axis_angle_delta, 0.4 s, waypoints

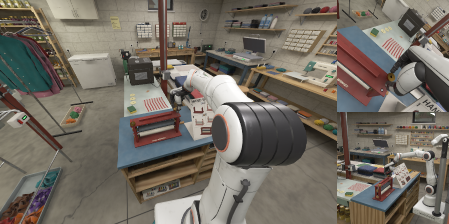R 651 -9 203, 0 1 -100, 95 32 0, 19, tips 21 38 176, 21 93 179, 10 63 91, -14 60 81, -32 59 74. Base. Camera 26 143 676, 77 -13 -62, -16 -99 0

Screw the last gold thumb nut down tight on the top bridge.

position: -1.9 0.2 0.0; gripper: 1.7; thumb: 0.0 0.1 0.0; index: 0.0 0.0 0.0; middle: -0.1 -0.2 1.3; ring: 0.1 -0.5 1.0; little: 0.2 -0.4 0.9
base: 0.0 0.0 0.0
